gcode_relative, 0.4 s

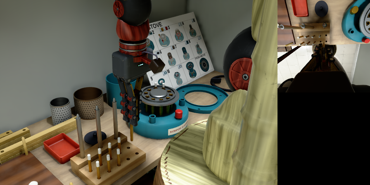R 342 -39 164, 1 1 -100, -9 -100 -1, 7. Camera -80 435 564, 57 -68 -46, -77 -64 -1

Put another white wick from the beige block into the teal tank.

G91 G1 X18.7 Y-87.2 Z35.7 A-0.3 B-0.2 C0.2 S0.0
